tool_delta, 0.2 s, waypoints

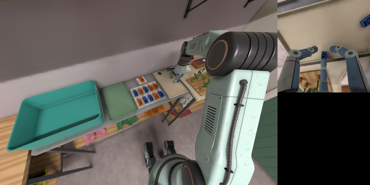R 288 548 503, 0 100 0, 33 0 95, 38, tips 0 -27 146, 24 14 147, -24 14 147. Camera 592, 0 83 56, 100 0 0

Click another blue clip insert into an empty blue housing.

R500500509500500500501t500500501i500500500m500500500
